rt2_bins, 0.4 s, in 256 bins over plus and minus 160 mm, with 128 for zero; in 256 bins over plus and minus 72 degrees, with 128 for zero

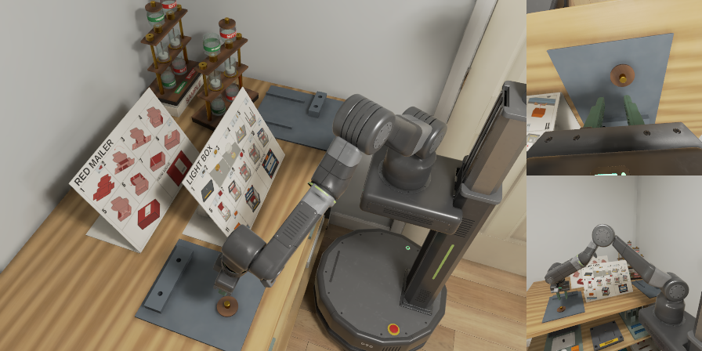R 439 563 103, 25 -1 -97, 4 100 0, 33. Base. Camera 162 1042 1165, 22 -61 -76, -94 -34 0

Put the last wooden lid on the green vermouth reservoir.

0 123 145 101 128 128 128 178 128 128 128
